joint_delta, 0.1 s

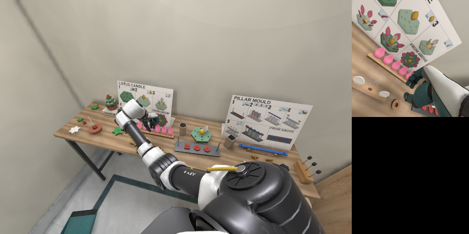R joints 39 -1 66 -31 -96 51, 556 -304 143, -22 2 -98, 49 -86 -13, 17, tips 15 31 124, 23 63 126, 7 63 125, -10 40 66, -21 40 59. Torso joints 460. Base. Head -42 42. Camera 55 -58 728, 55 -49 -67, -66 -75 0

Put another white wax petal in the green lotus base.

R494468433480573517501t500500500i500500500r500500500l500500500 B500500500 E501500
